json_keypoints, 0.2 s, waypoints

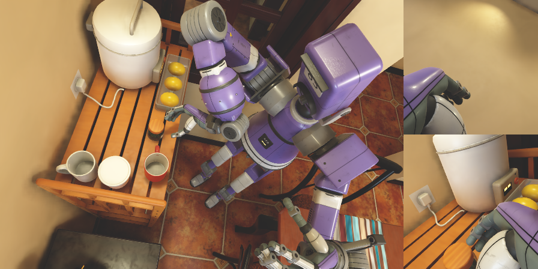R 347 -221 114, 71 -19 -68, -32 -95 -7, 51, tips 15 14 125, 21 81 126, 4 81 125, -13 81 122. L 402 145 442, 15 -98 11, -88 -18 -43, 96, tips 15 12 123, 21 -106 124, 4 -106 125, -13 -107 122. Camera 609 23 870, -39 -20 -90, -78 59 21
{"right": {"points": [261.5, -198.3, 195.6, 358.1, -187.3, 116.7, 335.3, -254.8, 111.7], "thumb": [14.8, 14.5, 124.7], "index": [21.4, 81.1, 125.5], "middle": [4.0, 80.5, 125.4], "ring": [-12.8, 80.6, 121.5]}, "left": {"points": [383.9, 262.7, 428.4, 350.3, 134.3, 417.0, 452.9, 155.4, 466.8], "thumb": [15.1, 12.0, 123.1], "index": [21.1, -105.6, 124.2], "middle": [4.0, -106.2, 125.3], "ring": [-12.5, -106.9, 121.5]}}

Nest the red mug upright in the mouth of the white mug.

{"right": {"points": [261.1, -180.6, 197.7, 357.1, -172.8, 119.3, 336.8, -233.4, 114.6], "thumb": [14.8, 16.6, 124.7], "index": [21.4, 76.1, 125.5], "middle": [4.0, 75.5, 125.4], "ring": [-12.8, 75.6, 121.5]}, "left": {"points": [384.8, 263.1, 428.0, 350.7, 134.7, 416.7, 453.3, 155.5, 466.7]}}
